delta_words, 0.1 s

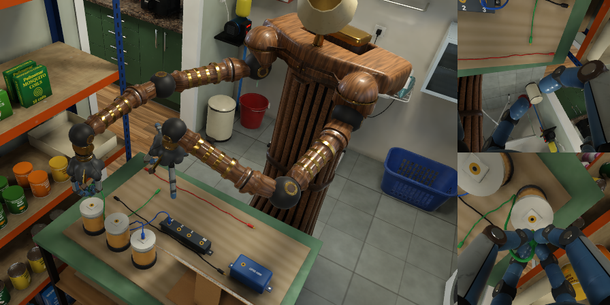R -425 1127 1034, -5 100 3, -85 -6 53, 7, tips 0 -15 178, 14 -1 178, 0 12 179, -13 0 180. L -141 1003 1101, -16 88 44, -94 0 -35, 28, tips 0 24 163, 146 0 157, 0 -24 163, -144 0 159. Base. Camera 1364, 7 65 76, 99 -11 0

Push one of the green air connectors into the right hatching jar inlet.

R down 4 close 7t500518489i474500483m500472481r530500479 L right 0 close 1t500500500i500500500m500500500r497500497 B500500500
